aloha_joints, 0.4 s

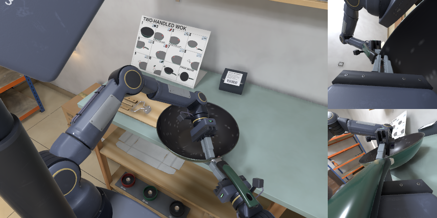R joints 71 66 42 124 67 35 20, 418 -122 67, 53 85 -2, 80 -51 -32, 7. L joints -4 75 17 60 24 90 -14, 438 -94 85, -72 -62 -31, 0 44 -90, 8. Torso joints 526. Base. Camera -63 -209 746, 63 39 -67, 52 -85 0
[-0.075, 1.307, 0.304, 1.049, 0.426, 1.572, -0.240, 0.07, 1.233, 1.148, 0.740, 2.172, 1.170, 0.611, 0.341, 0.06, 0.526, 0.000, 0.000, 0.000]

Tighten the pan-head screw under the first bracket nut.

[-0.045, 1.301, 0.397, 1.061, 0.299, 1.529, -0.697, 0.05, 1.233, 1.149, 0.742, 2.172, 1.172, 0.611, 0.340, 0.04, 0.526, 0.000, 0.000, 0.000]
